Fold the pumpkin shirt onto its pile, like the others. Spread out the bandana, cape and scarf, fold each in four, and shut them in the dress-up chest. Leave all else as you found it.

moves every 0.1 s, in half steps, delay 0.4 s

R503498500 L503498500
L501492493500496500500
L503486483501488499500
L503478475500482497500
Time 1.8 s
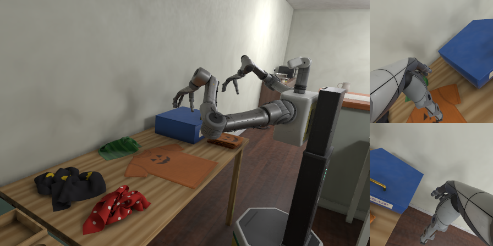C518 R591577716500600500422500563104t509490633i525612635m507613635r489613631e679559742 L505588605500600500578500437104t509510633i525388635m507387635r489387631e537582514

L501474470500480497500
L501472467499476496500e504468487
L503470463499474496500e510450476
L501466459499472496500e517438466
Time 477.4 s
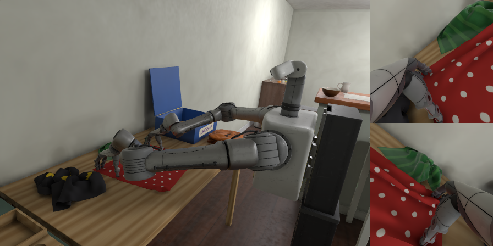C518 R460654599498600501415498553104t508484631i525611635m507617634r488611632e570589604 L415654523499600500585501448104t508515631i525387635m506381634r489389631e468590426

R508500494 L507500496t500497501m500509501
R508502494t501504502i500499500m500496501 L507500496t500497501m500507501
R507504496t500503501i500499500 L507502496m500506501
R507504496t500503501 L507502496
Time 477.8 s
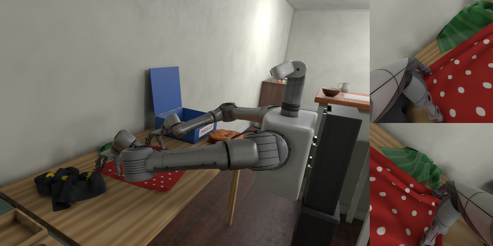C518 R461654598497600501415497553104t508485631i525613635m506615635r488613632e571589604 L416654522499600500585501448104t508512632i525387634m506380634r489387631e468590425

R507504496 L507502496m501504501
hold
L504502499500500500500
Rt500499500 Lt500501500m500503501
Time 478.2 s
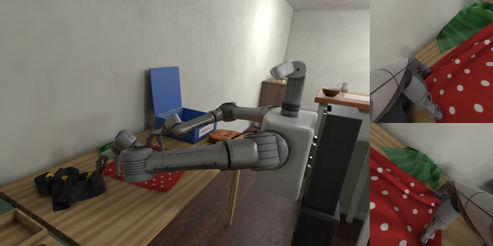C518 R463654597497600501415497553104t509490633i525608636m506612636r488613632e572589605 L417654521499600500585501447104t509509633i525387635m506387635r489387631e468590423

Rm501499500
hold
Rt500499500
Lt500499500i500502500r500501500
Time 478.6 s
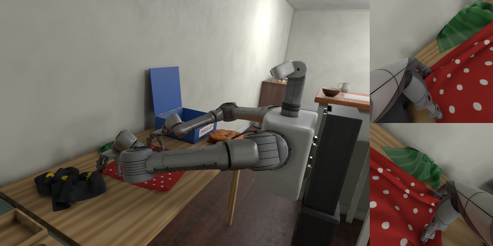C518 R463654597498600501415498553102t509492634i525608636m506612636r488613632e572589605 L417654521499600500585501448104t509509633i525387635m507388635r489387631e468590423

R501504499499500499500t500499500 L501494499501502499500t501496501i500506501m500504500r500504500
R503502500497500494500t500499500 L501480499t501493501i500509501m500507500r500507500
R503500500496500493500i500505498m500499500 L501460499499504499500t501491500i500510500m500509499r500510500
R501498501494500489500i500506498m500499500 L504444499499504499500t502490500i500511500m500510500r500510500
R501498501493500487500i500507498m500500501 L508438497499508499500t502491500i500510500m500510500r500511500
R500498500493500490500i500507498m500500501 L514436497499512496500t502491500i500510500m500511500r500511500e494452494
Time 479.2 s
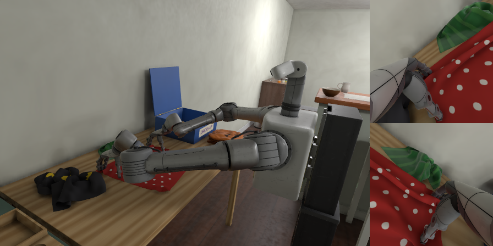C518 R463654597498600500415498553103t509490633i525608636m507612635r488613632e572589605 L417654521499600501585501447102t509508633i525390635m507389636r489389631e468590422

R501498499494500492500i500504499 L524438496494516494500t502490500i500510500m500511500r500511500
R501500501496500493500i500499500 L537436500494518494500t502490500i500511500m500511500r500510500
R501500501496500493500 L548438500494520494500t502490500i500511500m500511500r500510500
R503500500496500493500 L559440500494520494500t502490500i500505500m500511500r500511500
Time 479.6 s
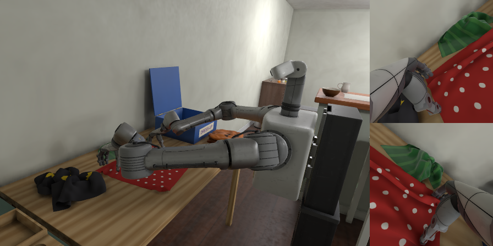C518 R463653597504600498415505553104t509490633i525610636m507612635r488613632e570586604 L418644521500600500583501444077t511496634i525404636m507402635r489401631e467584421

R503500500496502493500 L568444500494518494500t501491500i500505500m500505500r500505500
R501500501496502493500 L574448502494518494500t500497500m500504500r500504500
R501500501496500493500m499499500 L574458502493520493500t500497500i500503500
L575466504494520492500t500493499i500505499m500503500
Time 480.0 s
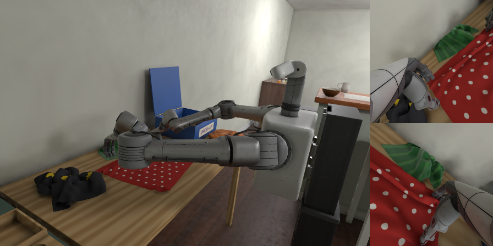C518 R463652597508600495415509552104t509490633i524609636m507612635r488613632e568585603 L425631520503600497575496434051t513484634i525418636m507416635r489415631e466574418

R503502500496500496500 L574476505496518493500t502478495i499513497m500507498e501476507
R503502500496500496500e486496492 L572486507494518494500t500499500i500501500m500501500e501484510
Rm499499501 L569494510493518496500t499507501i501495501m500498500e499494516
R503504500499502496500 L568498511494518497500m500496501e499498518
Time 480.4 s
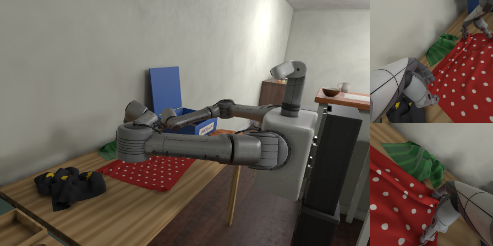C518 R463652598512599493416514552104t509490633i524608636m507613635r488613632e567584602 L440621520505600492565491425038t514477634i525423636m507423635r489422631e466567416

L568502511494516497500e499500518
L571504514496516496500i500499500e500498525
L571504517496518496500e500500531
L574508517494518497500e500504534
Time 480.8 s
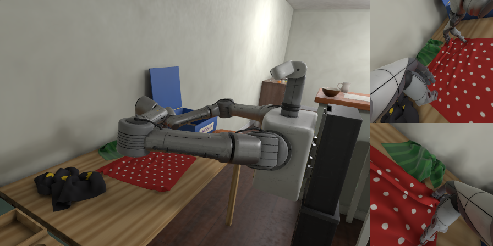C518 R463651598513599491416516552104t509490633i524608636m507613635r488613632e566582602 L454617521508599488554486417028t515470633i525427635m507425635r489423631e466564417

L575508518494516497500
Rm499500501 L576514519494516497500
L571516519497516497500
L567520518497514497500
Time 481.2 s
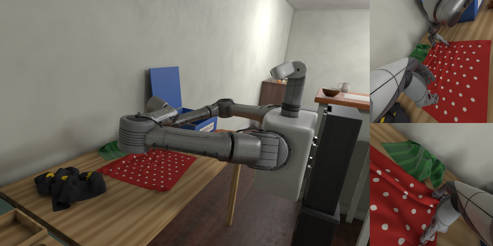C518 R463651598514599492416516552104t509490633i524608636m506613635r488613632e565583602 L469619524508598484543482412035t514475634i525423635m507424635r489423631e466563421

L557520517497512497500
L547518512497510497500
L530510507499506499500
L514504503
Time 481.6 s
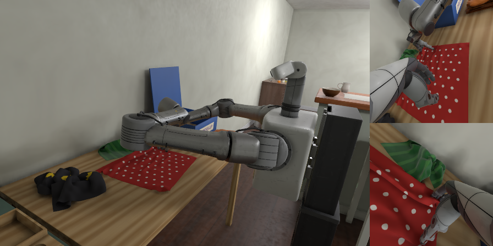C518 R463651598514599492416516552104t509490633i524608636m506613635r488613632e565583602 L484621528507598479532478408036t514475634i525423635m507424635r489423631e466564428

hold
hold
hold
hold
